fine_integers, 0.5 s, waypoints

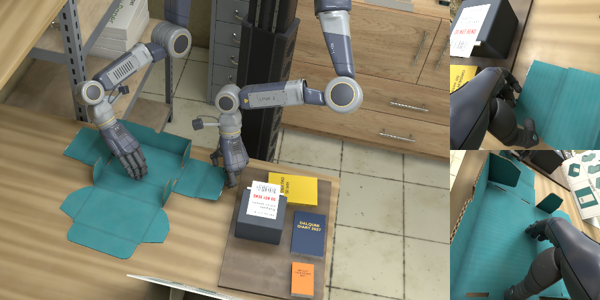R 496 -157 865, 3 2 -100, 20 98 3, 96, tips 15 -11 122, 21 105 124, 4 106 125, -12 107 121, -28 104 102. L 411 95 869, 0 -29 -96, -54 -81 25, 31, tips 16 -17 107, 15 -81 109, 6 -44 74, -10 -40 66, -22 -39 60. Base. Camera 1413 524 2174, -62 -26 -74, -45 89 6
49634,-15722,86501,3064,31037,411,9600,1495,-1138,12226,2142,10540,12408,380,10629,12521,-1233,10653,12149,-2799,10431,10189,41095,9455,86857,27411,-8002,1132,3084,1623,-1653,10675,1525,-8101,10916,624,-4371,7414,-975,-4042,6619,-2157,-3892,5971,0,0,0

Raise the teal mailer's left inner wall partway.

49186,-15766,85160,3008,31256,84,8716,1509,-651,12307,2136,10537,12434,408,10130,12725,-1227,10671,12144,-2791,10437,10184,41369,8084,89900,25965,-8375,2191,2759,1630,-1680,10665,1643,-7330,10649,625,-4372,7424,-980,-4039,6563,-2136,-3894,5975,6,-7,-1
